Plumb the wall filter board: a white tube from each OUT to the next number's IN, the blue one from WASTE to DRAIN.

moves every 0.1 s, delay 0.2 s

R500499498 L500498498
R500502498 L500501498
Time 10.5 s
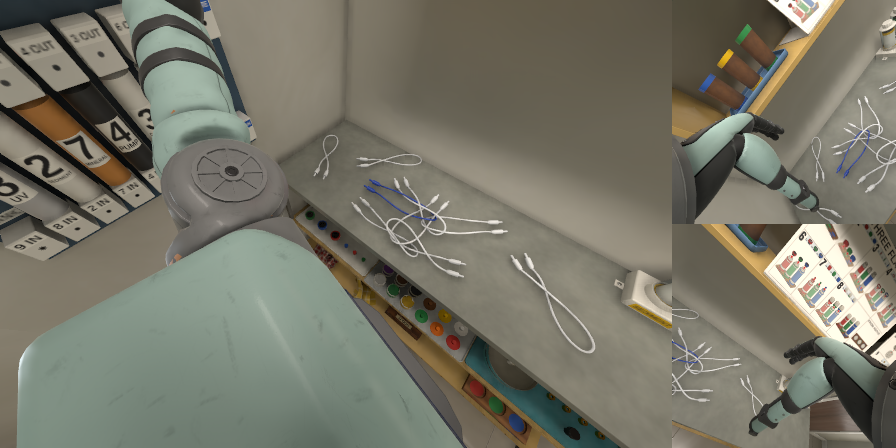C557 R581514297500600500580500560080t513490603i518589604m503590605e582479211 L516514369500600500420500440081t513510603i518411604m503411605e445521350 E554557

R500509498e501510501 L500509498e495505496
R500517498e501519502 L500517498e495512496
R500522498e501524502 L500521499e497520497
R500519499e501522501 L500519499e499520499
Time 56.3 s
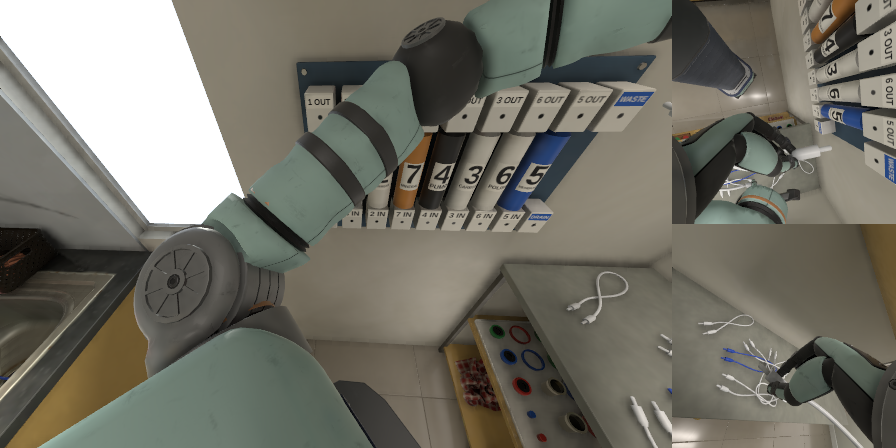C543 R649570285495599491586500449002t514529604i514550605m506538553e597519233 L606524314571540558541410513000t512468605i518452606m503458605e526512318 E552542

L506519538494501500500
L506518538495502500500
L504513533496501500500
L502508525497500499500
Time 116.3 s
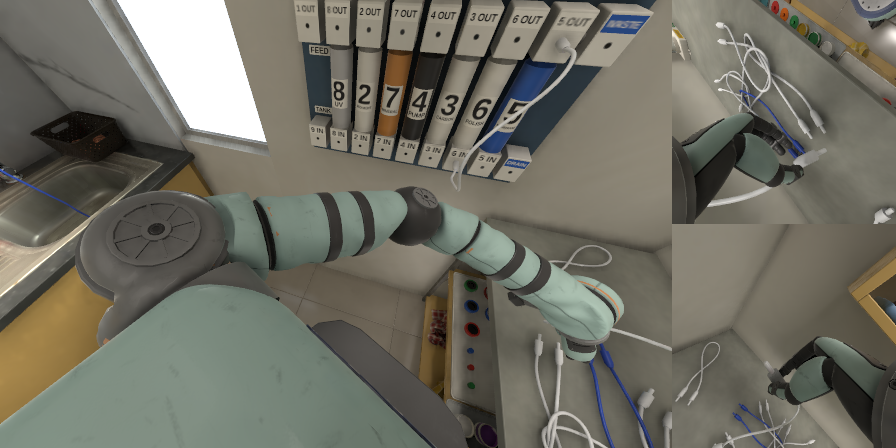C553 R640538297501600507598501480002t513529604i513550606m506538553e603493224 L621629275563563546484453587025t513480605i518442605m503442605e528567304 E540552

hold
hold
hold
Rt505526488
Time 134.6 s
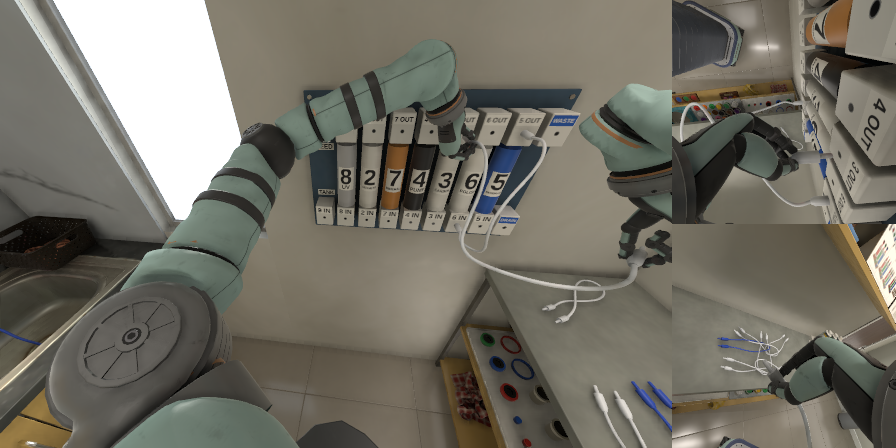C537 R613562309503600502568500427001t514530604i513550606m506538553e585510251 L572539372585520548505405531003t511470604i520455606m504454605e472532343 E540536

hold
hold
hold
hold
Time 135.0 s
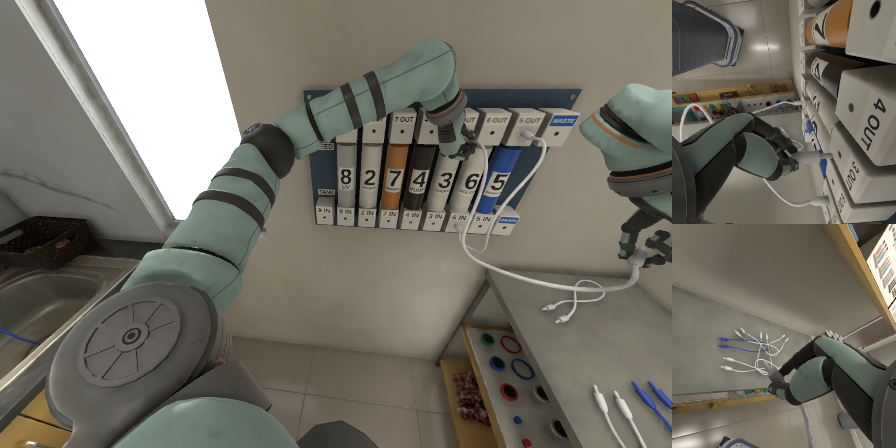C537 R613562309503600503568500427001t513530604i513550606m506538553e585510251 L572538372585520548505405531003t511470604i520455606m504454605e472532343 E540536

L500498500
L500498502
L500498503
L500498503
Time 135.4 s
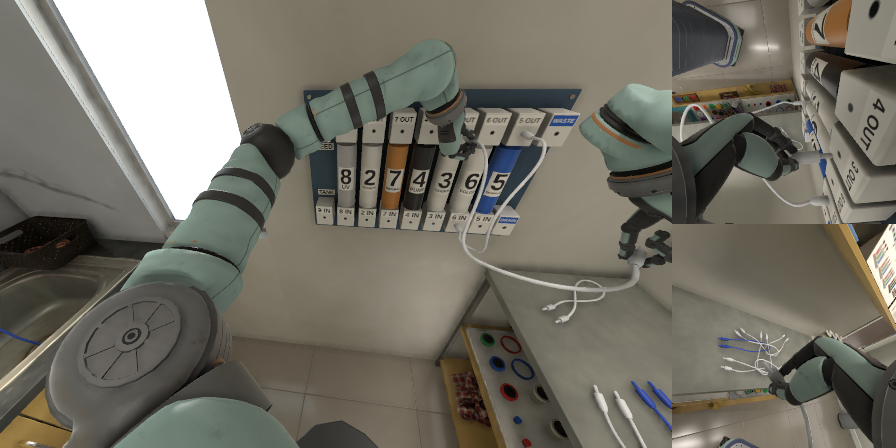C537 R613562309503600502568500427001t513530604i513550606m506538553e585510251 L572538372585520548505405531003t511470604i520455606m504454605e472532343 E540536

L500498502499499500500
L501497502498499500500
L501497502498499500500
L501497501498499500500
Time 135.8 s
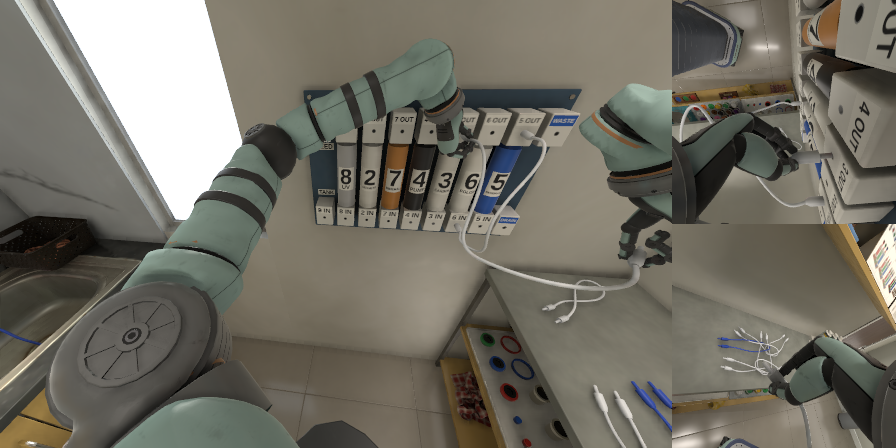C537 R613562309503600502568500427001t513530604i513550606m506538553e585510251 L572538374585521549505405532003t511470604i520455606m504454605e473533343 E540536

hold
Rt502525488
hold
hold
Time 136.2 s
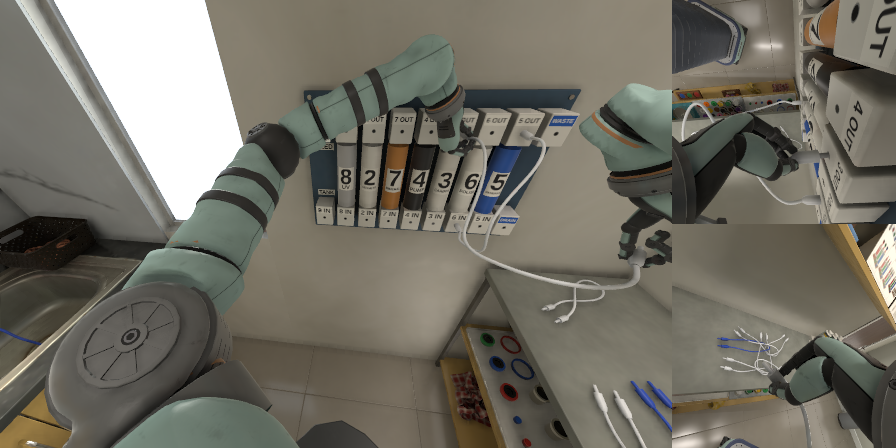C537 R613562309503600503568500427001t512530604i513550606m506538553e585510252 L573538375584522549505406535003t511470604i520455606m504454605e474532343 E540536

hold
hold
hold
hold
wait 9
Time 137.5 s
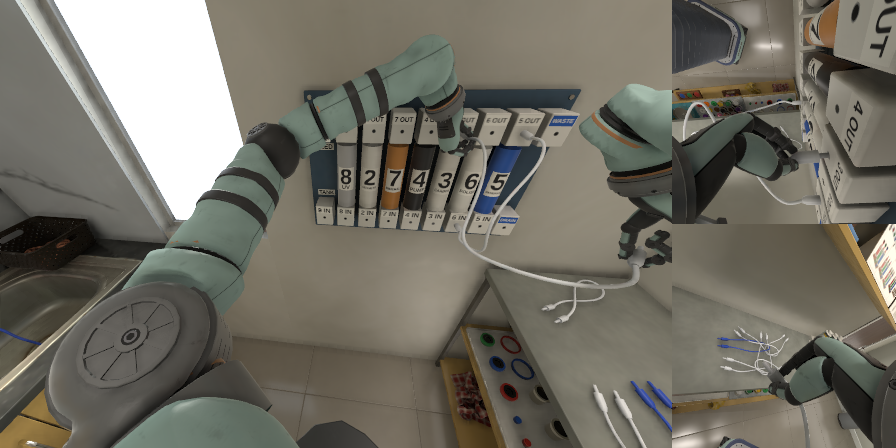C537 R613562309503600503568500427001t513530604i513550606m506538553e585510252 L573538375584522549505406535003t511470604i520455606m504454605e474532343 E540536

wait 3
L500499505501501500500t504477490i496515493m500508496
L500500510t507463478i495525485m500513493
L500501512501500500500t510454465i493531478m501517489
L501500512501500500500t509457470i492526483m500516491
L502501513t508461474i495526483m498514492
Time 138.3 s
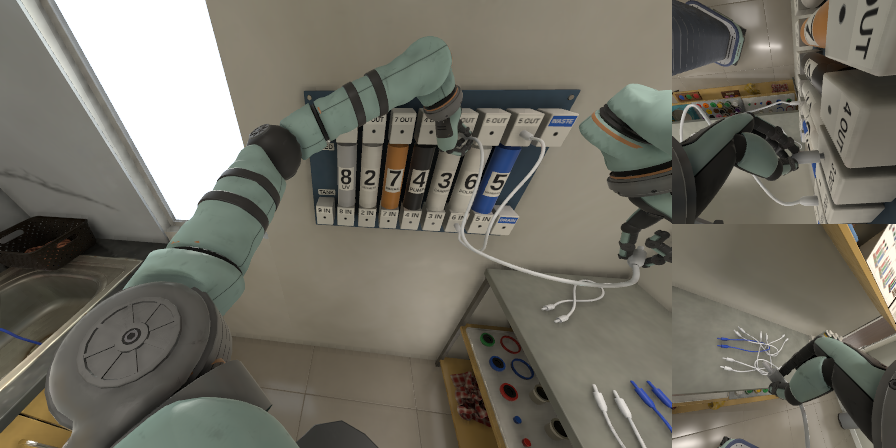C537 R613562309503600503568500427001t513530604i513550606m506538553e586510252 L573538378585522548505406534001t511469604i520456605m506455605e475533344 E540536

L503502515t507464478i496525485m500513493
L504502516t507468483i497523488m501512495
L504502518t505472486i497521490m499510495
Lt504477490i498518492m498508497
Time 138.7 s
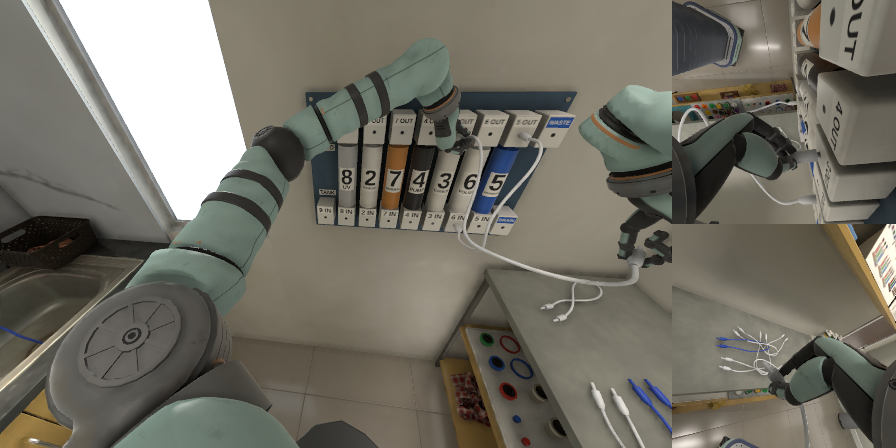C537 R614561310503600503568500427001t513530604i513550606m506538553e586511255 L574537380585521548505406533001t511468604i519454606m506455604e477534346 E540536

L504502517t504482493i498516493m499507497
Lt504487496i499513495m501506498
Lt504493499i500510497m500505499
Lt505494499i499510497m500505499
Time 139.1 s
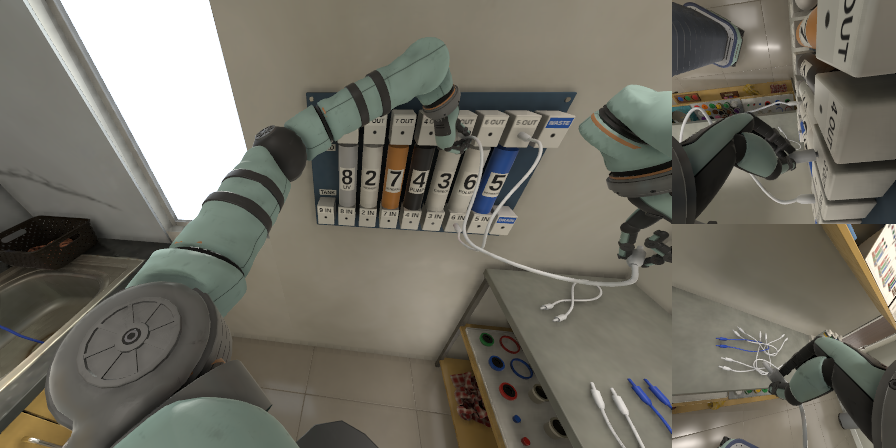C537 R614561310503600503568500427001t513530604i513550606m506538553e586511255 L574537381585521548505406533002t509467604i518452606m503453605e478533346 E540536

L504502515i499510497
Lt506493498i499512496
Lt507492498i499513496m501507497
Lt508490498i499514496m501508497
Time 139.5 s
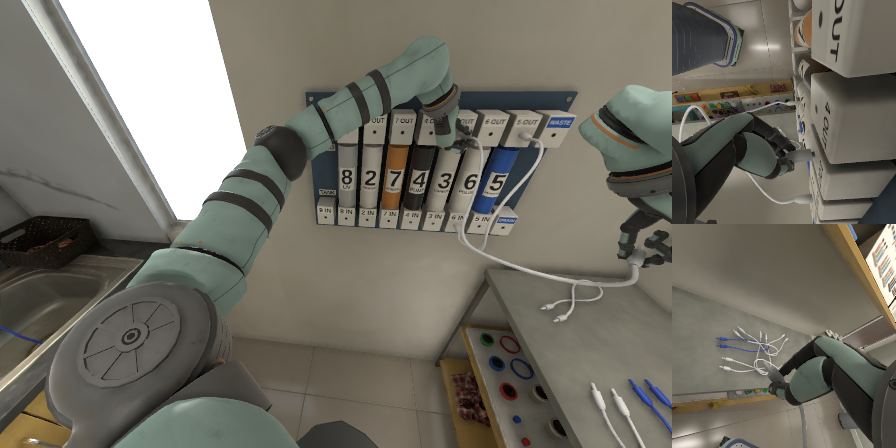C537 R614562310503600503568500427001t513530604i513550606m506538553e586511254 L574537382585521548505406533004t506467604i518450607m502451607e478533345 E540536

Lt507489497i499514495m501506497
hold
Lt507488496i498512495
Lt506486495i498513495m500503498
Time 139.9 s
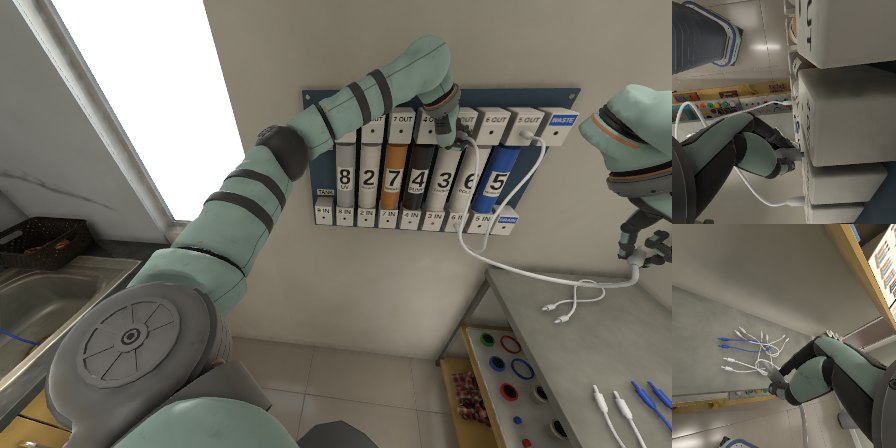C537 R613562309503600502568500427001t513530604i513550606m506538553e584510251 L574538382585522548505406533000t507467604i519454607m503457605e477533342 E540536

Li498514495
Lt506485494i498515494m500504498
R496502500 L496498499
R490512503 L497498497t506483493i496516493
R486520506 L498498496t503490497i497510497m500502499
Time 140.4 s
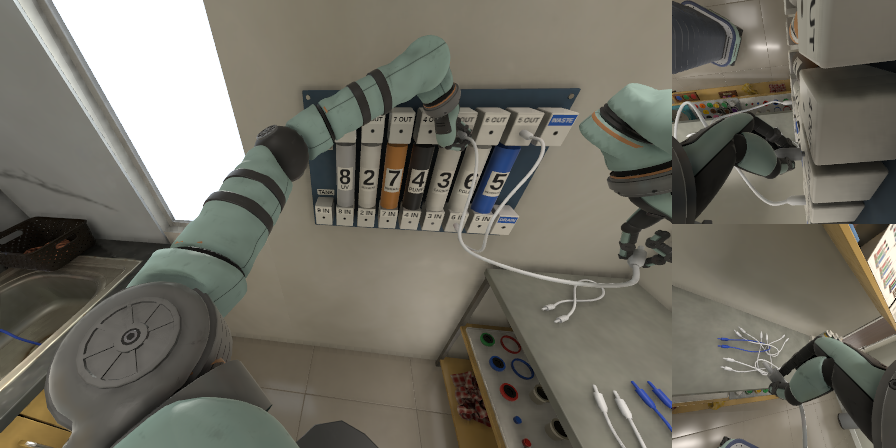C537 R613562309503600503568500427001t513530604i513550606m506538553e585510251 L574538382585522548505406533000t508466604i521453607m503458604e477533342 E540536

R484523508500500500500 Lt500498500i498501500m500499500
R485523507 Lt499501500i498499500
R486522506t503525489 Lt499501499i499499499m500498500
R487521505501501500500 Lt500501499i500498499m500497500
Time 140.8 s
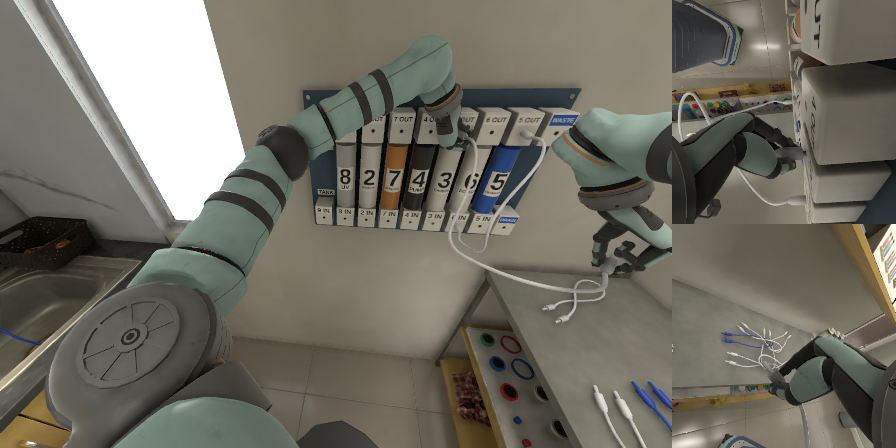C537 R608570312503600502568500426001t513530604i513550606m506538553e584514254 L575538381585522548505406533000t508468604i522453607m503458604e478533342 E540536

R488520505 Lt501501499i500497499m500497500
R490516504 Lt502507500i500490498m500491500
R494509501 L499498497t504514501i499482497m500487501
R497504499 Lt504516501i498483498m500484501
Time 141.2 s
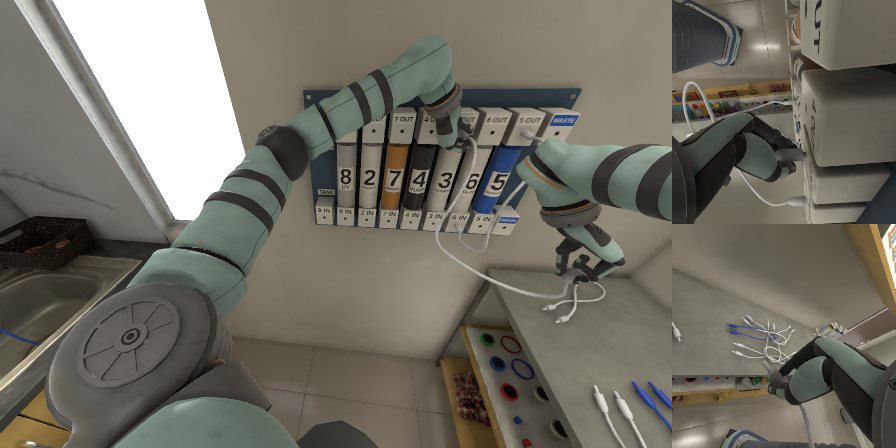C537 R603580315503600503567500426001t514530604i513550606m506538553e582521258 L575538381585522548505406533005t507470603i521451607m503455604e478533342 E540536

R499501499t501521492i504478490 Lt503509501i497492500
Rt500513496i503486495 Lt502504500
hold
Rt500512496i502487495 Li500502500
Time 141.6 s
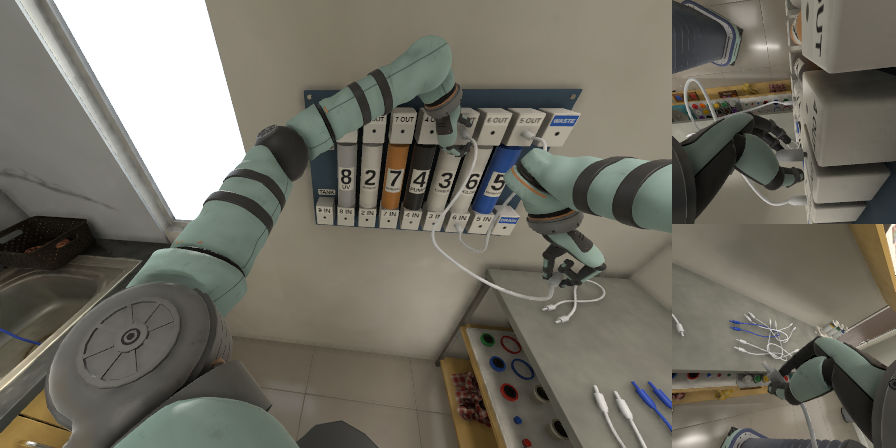C537 R601583316503600503567500426002t514529604i513550606m506538553e582523260 L575538381585521548505406533035t511484605i519434605m503439605e478533342 E540536

R500499497t500513496i501487495 Li500501500
L495497495500501501500
L483494489499502503500
L474491482499502505500
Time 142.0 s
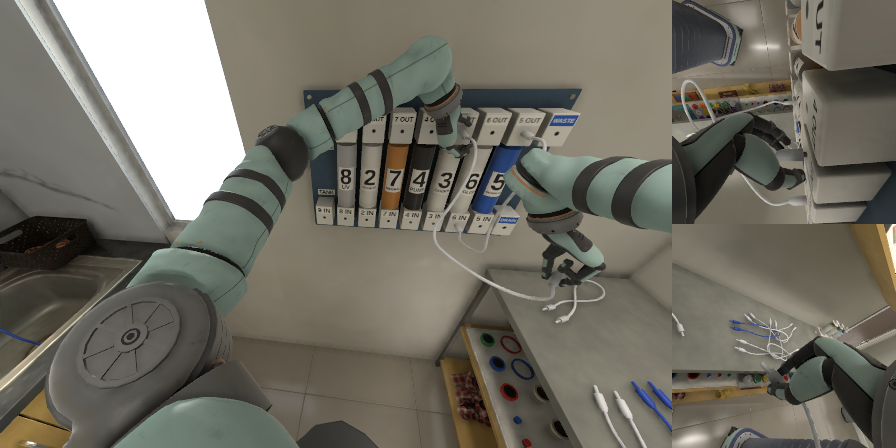C537 R601584316503600503567500426002t514529605i515550606m506538553e582523260 L575538381585522548505406533036t512485604i518436605m503437605e478533342 E540536

Rt500516494i502485494 L472490474499502504500e476489501
Rt501519493i503482493 L475490466499502503500e474488499
Rt501521491i503480491 L479491457499502503500
Rt502523490i502477489 L484493452499502503500
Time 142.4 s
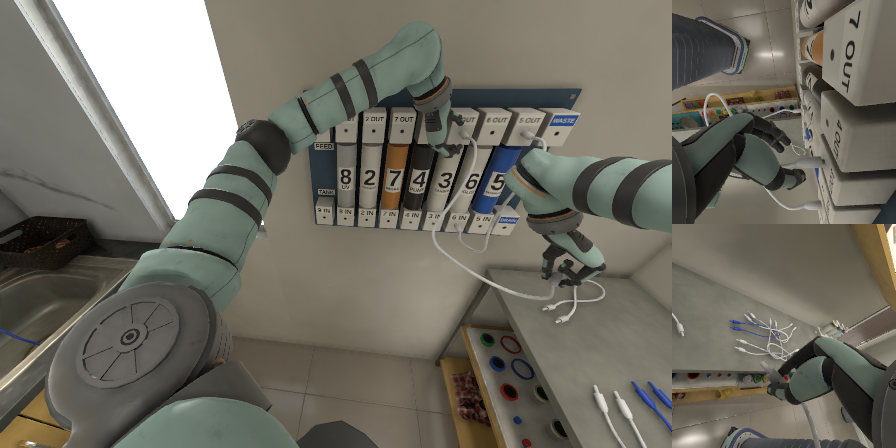C537 R601584316503600503567500426002t514528605i514550606m506538553e582523260 L565536374585526546511407534036t512485604i518436605m503437605e468530343 E540536

R501499498t503525489i500475487 L489494454499502503500
Rt504525488i503473486 L493495462
Ri505474487 L496496475500501502500
Rt502523490i505476488 L498497486
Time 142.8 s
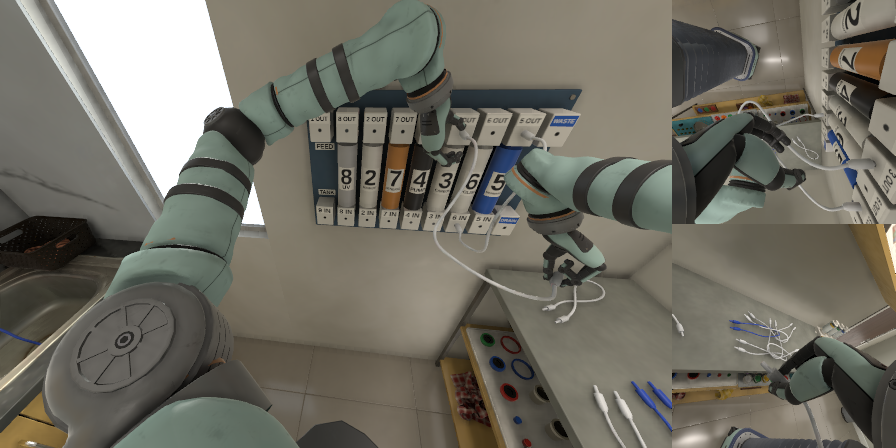C537 R602584316503600503567500426001t513530604i513550605m506538553e582523260 L558533356585530543515407534036t512485604i518436605m503437605e460525342 E540536

Rt500515495i503483493 L499498493
Rt499509497i502488496 L499498496
Rt499510497
Rt499511496
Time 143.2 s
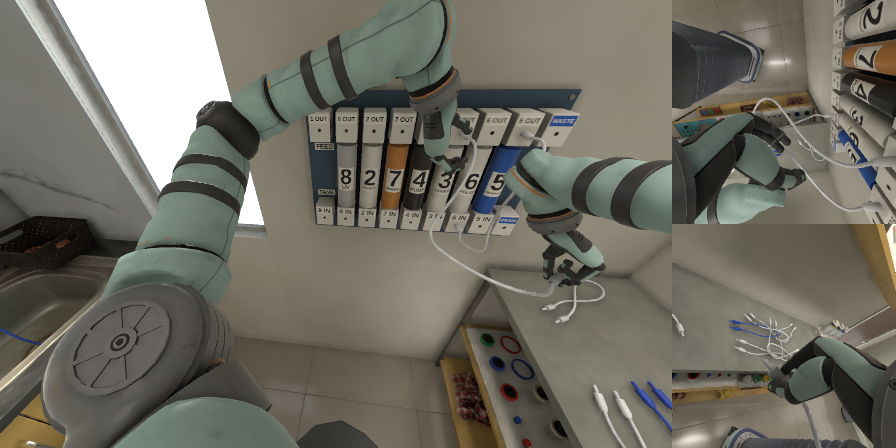C537 R601584317503600503567500426000t515531604i513549605m506538553e582523260 L556533349585531543517408534036t512485604i518436605m503437605e459524341 E540536

hold
Rt500509497i502491497
Ri501492497
Rt500508497
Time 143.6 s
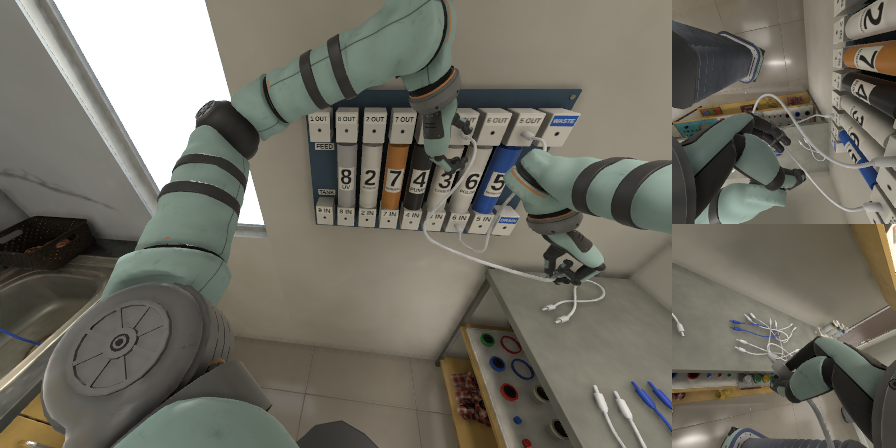C537 R601584317503600503567500426000t514535603i514544604m506538553e582523260 L556532348585531543517408534036t512485604i518436605m503437605e459523341 E540536

Ri501491496
Rt501509497
Ri502490496
Rt501510496
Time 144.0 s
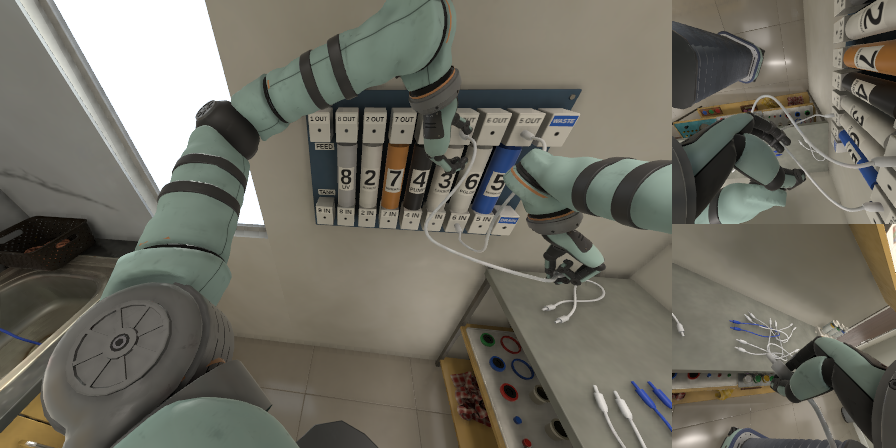C537 R601584317503600503567500426000t514535603i514544604m506538553e582523260 L556532348585531543517408534036t512485604i518436605m503437605e459523341 E540536

Li500501500m501501500
Rt501511496i502489495 L500501504506501499500t500495500i500505500m501505500
Ri502488495 L500505513516502497500m500505500
Rt501511495i501487494 L500507518520502496500i500504500
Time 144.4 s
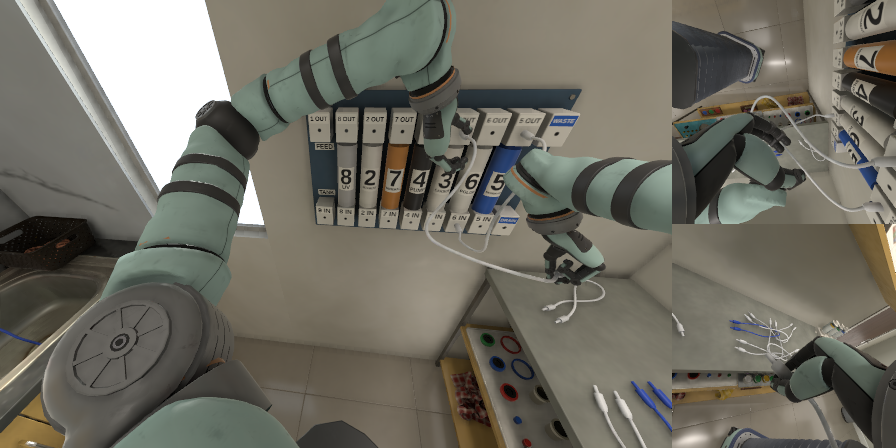C537 R601584317503600503567500426000t514535603i515544604m506538553e582523260 L556532348585531543517408534036t512485604i518436605m503437605e459523341 E540536

Rt501512495 L502507519519502497500t501487497i499509498m500505498
Rt501513495i497487493 L506505520515502498500t500499500i500501500m500501500
Rt503513495i495488494 L511503521510501498500t501490498i500507498m500504499
Ri496488493 L514502521505500499500t500505501i500497501m500498501
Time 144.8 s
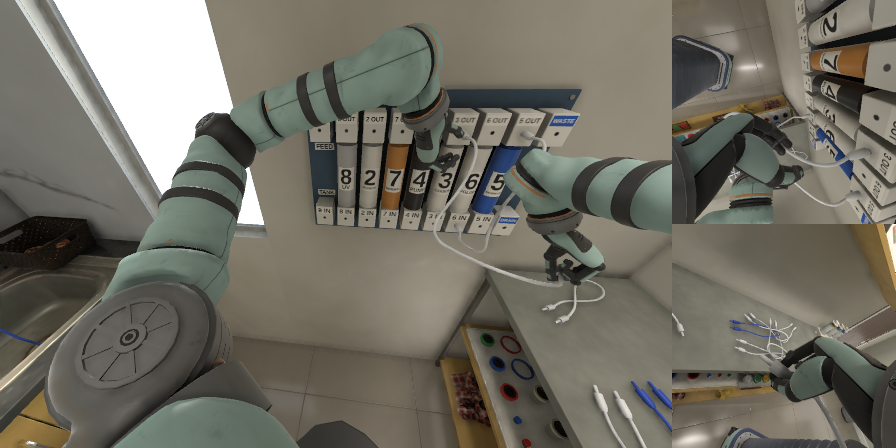C537 R601584317503600503567500426000t513537602i522540603m506538553e582523260 L557535356587516546513401509023t513478604i518443605m503442605e456529342 E540536

Rt506513494 L517501520
Rt508514494i501486493 L516500518
Rt508515493 L514500516m500499500
Rt509516493 L510500512
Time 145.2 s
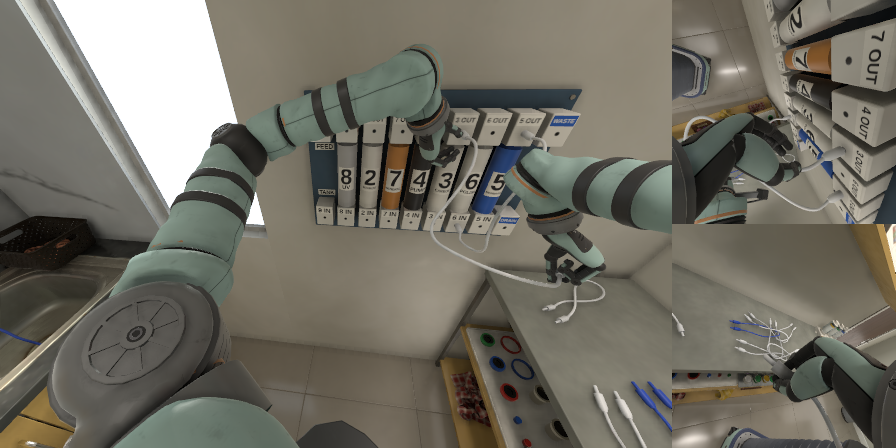C537 R601584316503600503567500426000t511537602i516541603m506538552e582523260 L563537367588511546512401500021t513477604i518444605m503443605e461532344 E540536

Rt509517492 L506499506
Ri503484492 L502498502
Rt509518492 L501498499
Rt510518491
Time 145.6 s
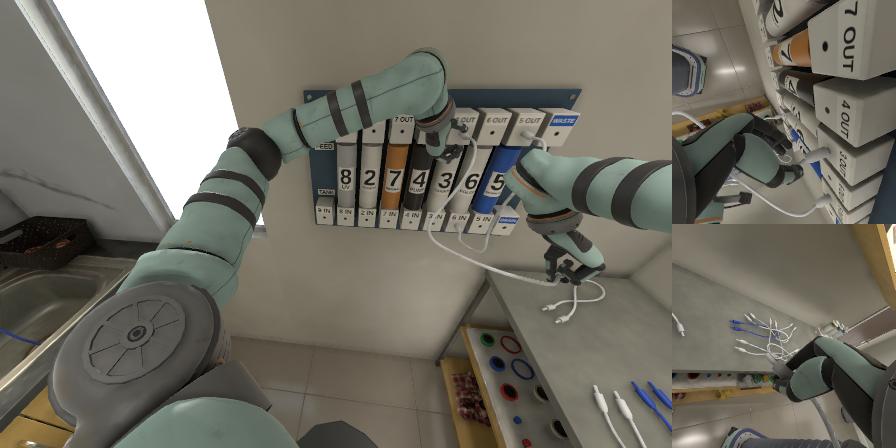C537 R601584316503600503567500426000t511536603i514542604m506538552e582523260 L567537373588511546512401500025t513479604i517442605m503442605e466534344 E540536

Rt510519491i503483491
Ri503482490
Rt509520490
Rt510520489i504481489
